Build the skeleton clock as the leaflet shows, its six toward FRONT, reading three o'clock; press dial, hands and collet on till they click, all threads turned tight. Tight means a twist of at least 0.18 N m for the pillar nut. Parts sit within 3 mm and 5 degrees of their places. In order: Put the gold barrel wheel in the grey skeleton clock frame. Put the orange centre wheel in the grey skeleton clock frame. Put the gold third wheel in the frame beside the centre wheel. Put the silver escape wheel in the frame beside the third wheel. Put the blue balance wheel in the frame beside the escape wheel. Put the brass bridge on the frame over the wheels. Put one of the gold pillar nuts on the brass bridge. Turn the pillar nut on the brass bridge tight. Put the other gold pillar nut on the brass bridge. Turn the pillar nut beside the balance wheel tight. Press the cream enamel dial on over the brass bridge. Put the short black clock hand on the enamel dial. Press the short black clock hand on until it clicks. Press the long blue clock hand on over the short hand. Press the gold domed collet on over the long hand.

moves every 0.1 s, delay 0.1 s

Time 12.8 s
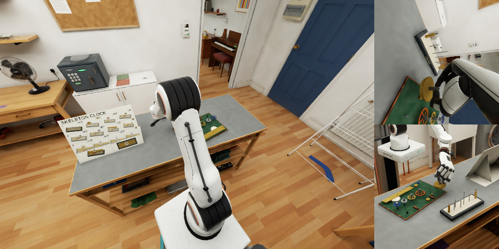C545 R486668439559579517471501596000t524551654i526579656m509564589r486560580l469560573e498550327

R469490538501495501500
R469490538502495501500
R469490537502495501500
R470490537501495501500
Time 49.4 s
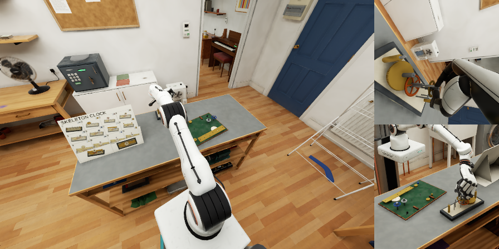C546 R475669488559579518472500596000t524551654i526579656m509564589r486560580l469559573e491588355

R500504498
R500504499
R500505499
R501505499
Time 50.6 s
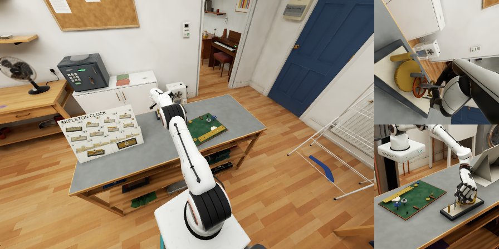C546 R475676488559579518472500596000t524551654i526579656m509564589r486560580l469559573e490592356

R500505499
R500504499
R500504498
R501502499
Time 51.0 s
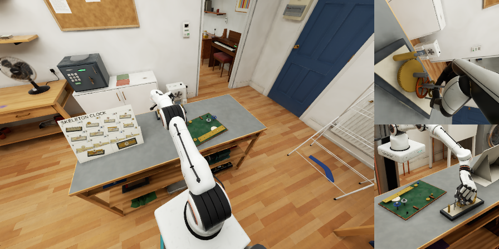C546 R475679488559579518472500596000t524551654i526579656m509564589r486560580l469559573e490593356

R501502499
hold
R500499499
hold
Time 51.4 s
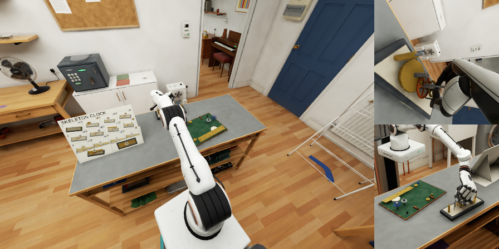C546 R475679488559579518472500596000t524551654i526579656m509564589r486560580l469559573e490593356

R501499499
hold
Rt502505499r499501499
hold
Rt501503499i500498499
R501499499t499500500i500499500r501500500
Rt499499500i500501500
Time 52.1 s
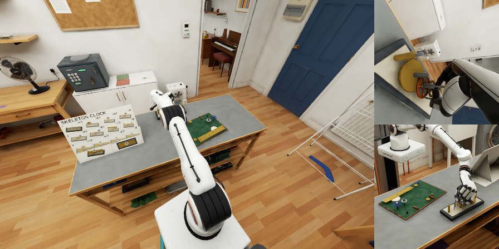C546 R475679488559579518472500596000t525551654i526579656m509564589r485561579l469559572e490593356

Rt500498500i500501500
Rt500498499i500502499
Rt500497500i500503500
Rt500496500i499504500
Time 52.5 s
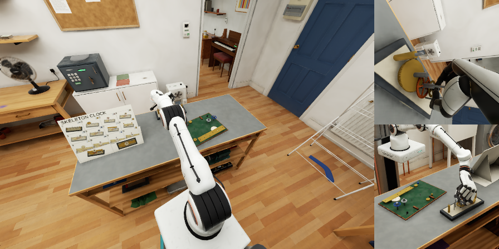C546 R475679488559579518472500596003t524548654i526582656m509564589r487561580l469559573e490593356

Rt500497500i499505500m500499502r499499502l500499502
Rt501500500m500499508l500500504
R500494499t500499500i499503500m500497511r500497508l500499505
R500486499i500502500m500498510r500498506l502496506
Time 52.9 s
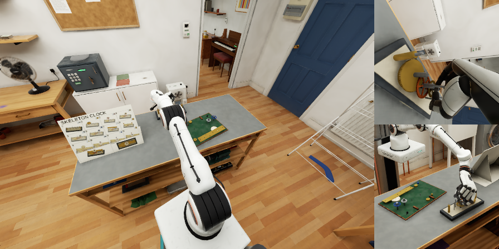C546 R475678488559579518472500596007t524546654i525587656m509562597r486559583l469559576e490592356

R503477497m499500507r500499504l501497507
R510473493500501500500m500500503r500500503
R522476488500503500500m500501503r500500503
R537487481500505500500r500500503l501500502
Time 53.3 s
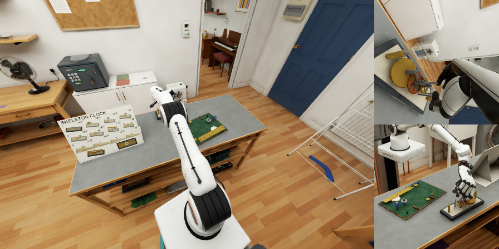C546 R479668486559579517473499596009t524544654i525589656m509561603r486558589l469556583e493583353

R548497476500507499500m500501502r500500503
R553502473499508499500r500500503
R554502472499509499500r500500503
R556502471499511499500
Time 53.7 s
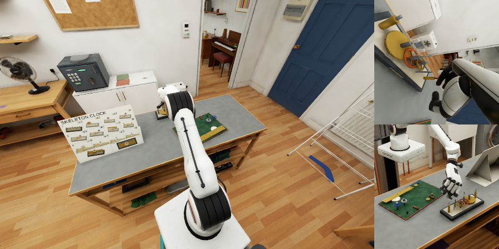C546 R501668475561578511484499599009t524544654i525589656m509562605r486557593l470556584e501569348

R555503471499511499500
R555503472499510499500
R555503472499510500500
R554502472499510500500
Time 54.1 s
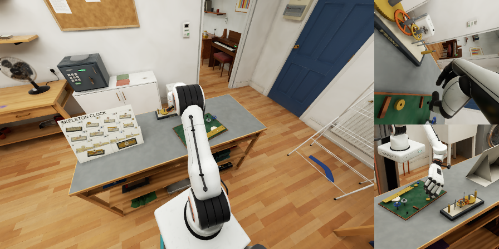C546 R525670462562578502498499600009t524544654i525589656m509562605r486558594l470556584e509560343

R554502472499509500500
R550502474499507500500
R544502477499506500500
R537502481499505500500
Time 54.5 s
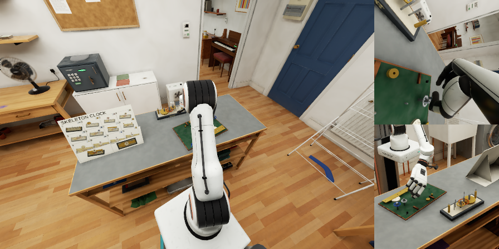C546 R546671451561579495509500600009t524544654i525589656m509562605r486558594l470556584e517555339

R528503485
R520506489500502499500
R512505493
R505503496
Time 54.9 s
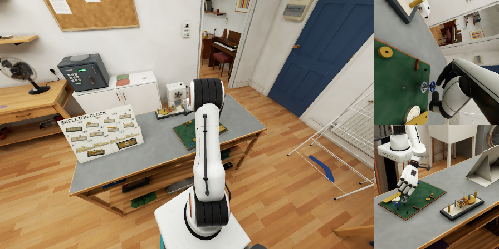C546 R556674446561579493512500599009t524544654i525589656m509562605r486558594l470556584e521554338

hold
hold
hold
R498503500
R496508501
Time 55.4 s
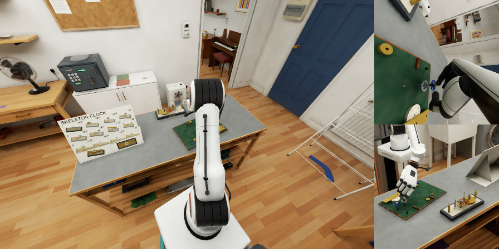C546 R556674446561579493512500599009t524544654i525589656m509562605r486558594l470556584e521554339

R495512501
R496514500
R498513499
R500510499
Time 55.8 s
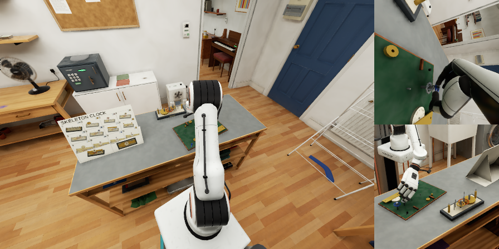C546 R554680447561579492512500599009t524544654i525589656m509562605r486558594l470556584e520557342

hold
R500501499
hold
hold
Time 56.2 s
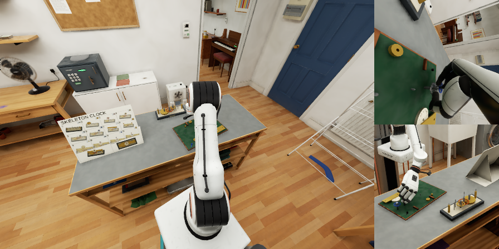C546 R554682447561579493512500599009t524544654i525589656m509562605r486558594l470556584e520558343

Rt500503500i500498500
R500498499t500505500i500495500
hold
Ri500495500
Rt500502500i500495500
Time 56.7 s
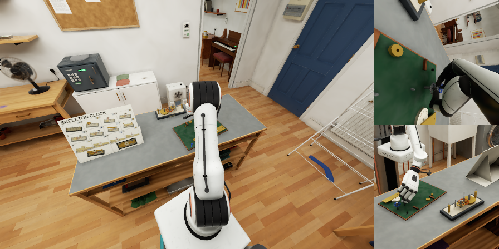C546 R554682447561579493512500599002t524549654i525584657m509562605r486558594l470556584e520558342

Ri500495500
Rt501503501i501495500
Rt501500500i500499499
Rt501502499i501498498m500500498r500500498l500500498
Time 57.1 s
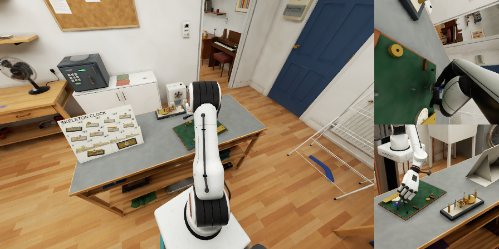C546 R554682447561579493512500599000t524550655i526580657m509562605r486558594l470556584e520558342

Rt501504497i501496497m500499495r500500496l501500496
Rt500504498r500500496
Rt500505498i500495498m500500495r500500496l501501496
Rt500504499m500500495r500500496l501501496
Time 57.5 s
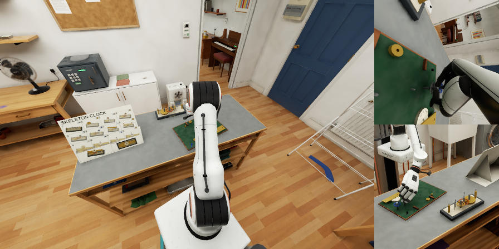C546 R554682447561579493512500599000t525551654i526580656m509561600r486557589l470556580e520558342

Rr499500496
Rm500500496r499501496l500501497
Rm500500496r500501496l500501497
hold
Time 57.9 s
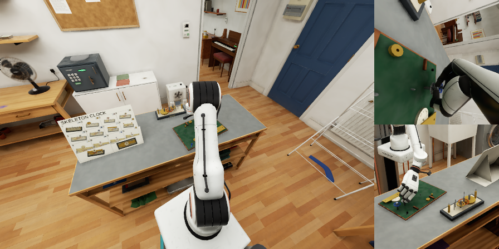C546 R554682447561579493512500599000t524551654i526580656m510562594r486558584l470558576e520558342

R500498499m500501496r500501496l500501497
R500490499
R499481499
R493474503500499500500t500505498i501495498m500502498r499502499l500501499
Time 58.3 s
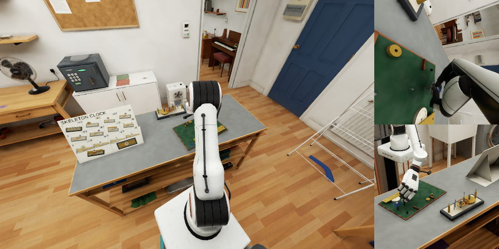C546 R554678447561579493512500599000t524551654i526580656m510563590r486559580l469559573e520556340

R484474507500498500500
R470478514500497500500
R460485519500496500500
R456490521500494500500
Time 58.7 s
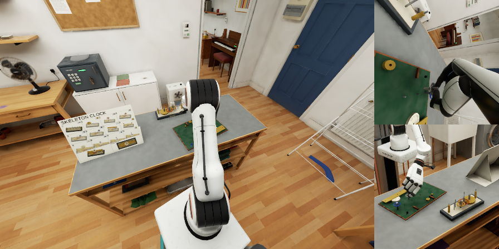C546 R542669453562579496507500600000t524551654i526579657m510564589r486560580l469560572e516555339

R454491522500492500500
R455490522500492500500
R454490522500492501500
R454491522501491501500
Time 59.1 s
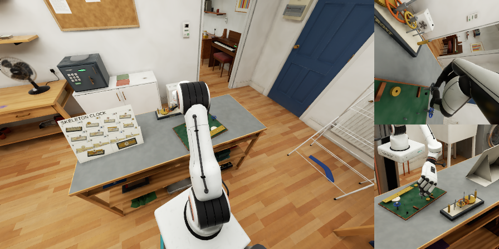C546 R523666463562579502496501600000t524551654i526579657m510564589r486560580l469560572e509559342

R455492522501491501500
R456492521501491501500
R455491522501492500500
R456491521501493500500
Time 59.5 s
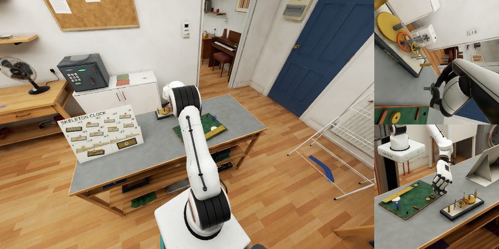C546 R503663473561578510484501599000t524551654i526579657m510564589r486560580l469560572e502566346

R459492520501493501500
R464493518501494501500
R469494516501496501500
R478499511501497501500
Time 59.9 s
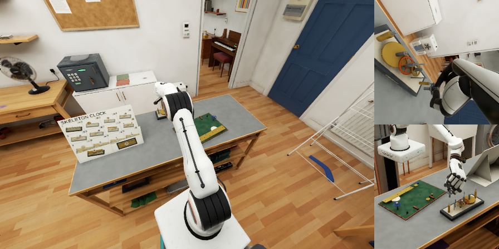C546 R486660482560579514476501597000t524551654i526579657m510564589r486560580l469560572e496574350

R486502507
R493502503
hold
hold
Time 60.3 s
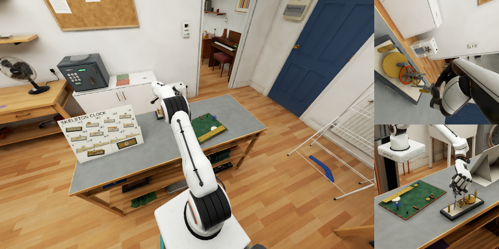C546 R482661484560579515475500597000t524551654i526579657m510564589r486560580l469560572e494578351

hold
R501500500
R500502502
R500503502
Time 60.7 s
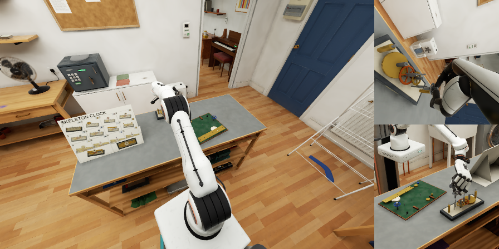C546 R482662484559579516474500597000t524551654i526579657m510564589r486560580l469560572e494578351

R500504501
R501504500
R501505499
R501504498
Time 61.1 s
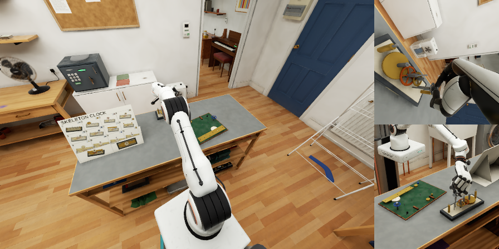C546 R482664485559579516474500597000t524551654i526579657m510564589r486560580l469560572e494580352

R500504497
R500504497
R501505497
R501505497
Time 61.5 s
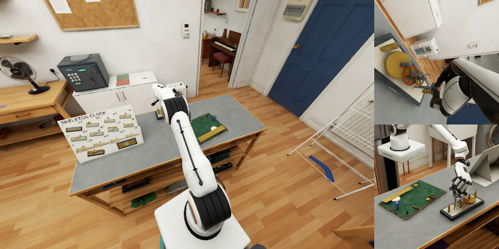C546 R482666484559579516474500597000t524551654i526579657m510564589r486560580l469560572e494580352

R501504498
R500504499
R500505499
R500505499
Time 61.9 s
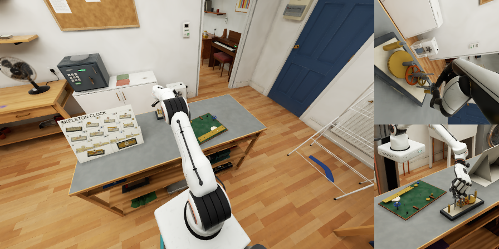C546 R482669484559579516474500597000t524551654i526580657m510564589r486560580l469560572e494581352

R501504499
R501504499
R501504499
R500505499
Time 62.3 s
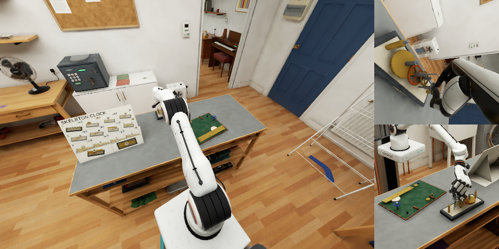C546 R482671484559579516474500597000t524551654i526580657m510564589r486560580l469560572e493581353

R500505499
R500505499
R500504499
R501505499
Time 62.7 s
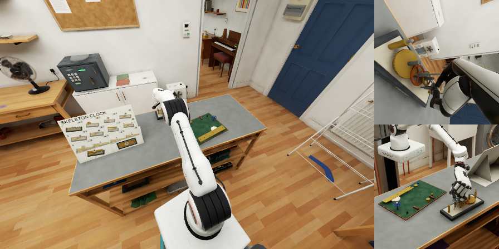C546 R482674484559579516475500597000t524551654i526580657m510564589r486560580l469560572e493583353

R501504499
R501504498
R500504499
R500505499
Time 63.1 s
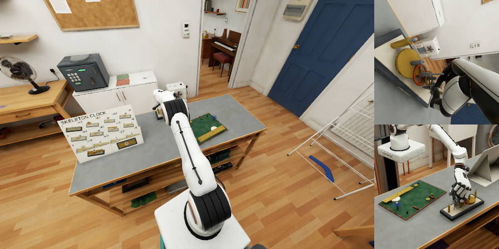C546 R482676484559579516474500597000t524551654i526580657m510564589r486560580l469560572e493584354

R500505499
R501504499
R501502499
hold
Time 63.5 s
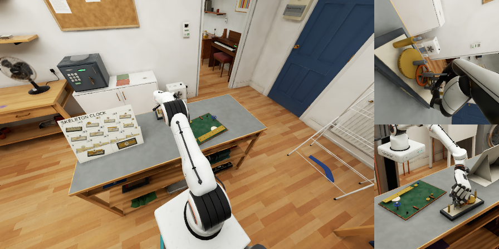C546 R482678484559579516474500597000t524551654i526579656m510564589r486560580l469560572e493585354

hold
Rt501503499i500497499r500501499
R500500498t500501500i500499500r500501500
Rt500499500i500501500r500499500
Rt500498500i500501500r500499500
R501500499t500498500i500502500
Rt500497500i500503500
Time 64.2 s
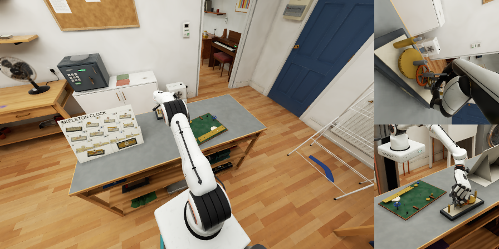C546 R482678484559579516474500597002t524549654i526581657m510564589r486560580l469560572e493585354

Rt500496500i499505500
Rt500498500
Ri499504500
hold
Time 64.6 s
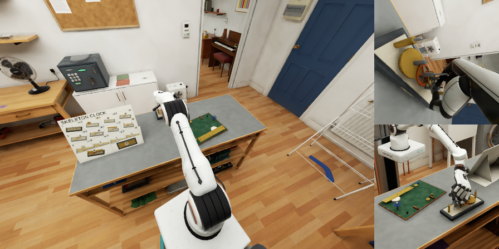C546 R482678484559579516474500597007t524546654i525585656m510564589r486560580l469560572e493585354

R501492499t501499500i500506500m500498507r500499506l501498505
R501483499t501498500i499505500m500497510r500499505l500498504
R506473498498501500500i500502500m499498512r500498510l500497508
R512469496495501500500t500499501i500499501m499500509l500499505
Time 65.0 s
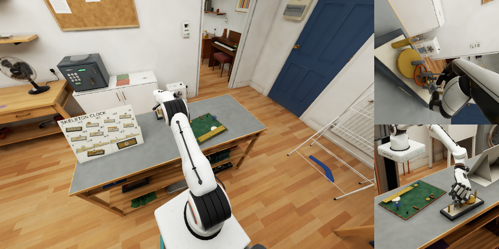C546 R482674484559579516474500597009t524545654i525591656m509562597r486559585l469557576e494582353

R527473493490502502500m500500506r500499506l501500504
R542482489486503504500i500498500r500500503l501500502
R555493486482503507500m500500502r500500503l501500502
R559499484480502510500l500500502
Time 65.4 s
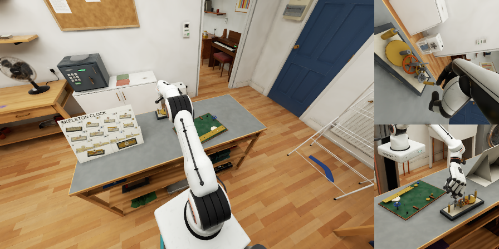C546 R496665479557582501477515596009t524545655i525589657m509561604r486557592l469556582e503577353

R561504483481501514500l500500502
R563505482483499517500
R564505481489498520500l501499501
R562504480495497522500l501499501
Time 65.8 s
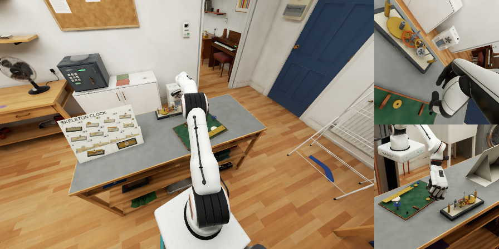C546 R520667471539590479470534589009t524545655i525589657m509561605r486557594l469556584e520575355

R563504478501498522500
R563505477506499520500
R558505477510500516500
R554505478511501512500
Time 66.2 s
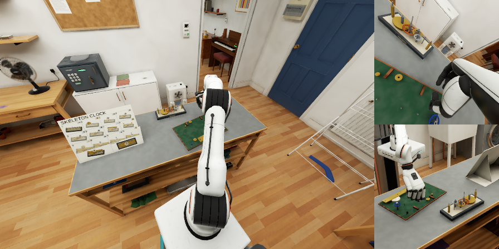C546 R545670463512598484458520589009t524545655i525589657m509561605r486557594l470555585e539566348

R546505481510501508500
R538505484508501505500
R527506488505501503500
R518508491503501502500
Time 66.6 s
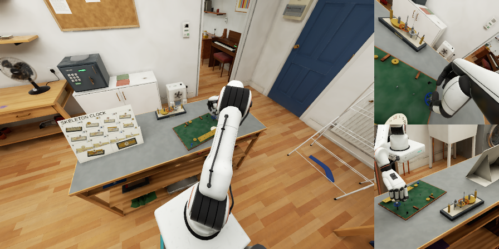C546 R562672457501600498457502590009t524545655i525589657m509561605r486557594l470555585e548563343

R509506495
hold
hold
hold
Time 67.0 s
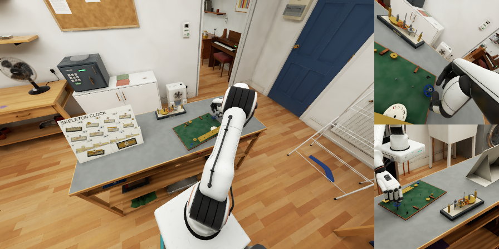C546 R566674455500600500458500591009t524545655i525589657m509561605r486557594l470555585e550563342

R500499499
hold
R499501498
R497503498
R496504498
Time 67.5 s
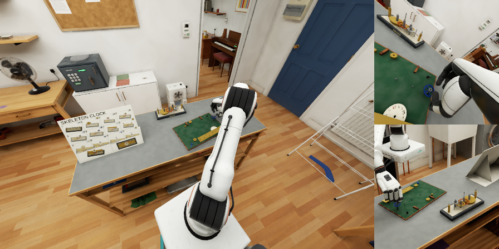C546 R566675455500600500458500591009t524545655i525589657m509561605r486557594l470555585e549563343

R496503499
R497503498
R497503498
R498504498
